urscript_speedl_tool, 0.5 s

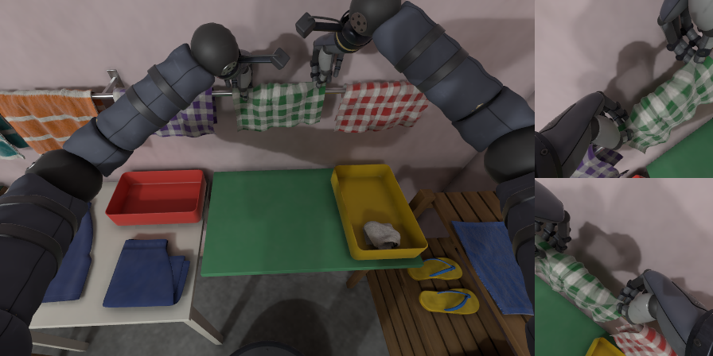R 124 303 557, -2 99 10, -19 -10 98, 0, tips 15 41 123, 21 56 125, 4 57 125, -13 52 121, -28 53 109. L -53 323 548, 2 96 27, -9 27 -96, 13, tips 16 -32 125, 21 -61 127, 4 -60 125, -13 -56 123, -28 -55 109. Base. Head 0 50. Camera 1528, 0 77 64, 100 0 0

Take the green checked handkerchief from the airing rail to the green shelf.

speedl(in_tool([0.000, 0.000, 0.000, 0.00, 0.00, 0.00]), a=5) # right
rq_move(254) # right
set_thumb([0.000, 0.000, 0.000]) # right
set_index([0.000, 0.000, 0.000]) # right
set_middle([0.000, 0.000, 0.000]) # right
set_ring([0.000, 0.000, 0.000]) # right
set_little([0.000, 0.000, 0.000]) # right
speedl(in_tool([0.000, 0.000, -0.011, 0.00, 0.00, 0.00]), a=5) # left
rq_move(255) # left
set_thumb([0.000, 0.000, 0.000]) # left
set_index([0.000, 0.000, 0.000]) # left
set_middle([0.000, 0.000, 0.000]) # left
set_ring([0.000, 0.000, 0.000]) # left
set_little([0.000, 0.000, 0.000]) # left
set_base([0.000, 0.000, 0.000])
set_head([0.00, 0.00])
